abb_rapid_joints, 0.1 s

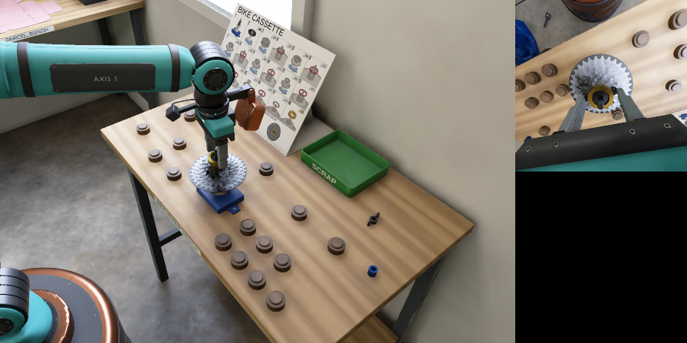R joints 28 -1 101 0 80 -8, 582 -273 139, 0 0 -100, 33 94 0, 56. Base. Camera 97 -847 789, 54 49 -69, 68 -73 0
MoveAbsJ [27.6,-0.8,100.7,-0.1,79.8,-8.5], vmax, fine, tool0;
g_MoveTo 56.2;
Set_base [0.0,0.0,0.0];

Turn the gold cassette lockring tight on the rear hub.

MoveAbsJ [27.7,-0.7,100.7,0.0,79.8,-39.0], vmax, fine, tool0;
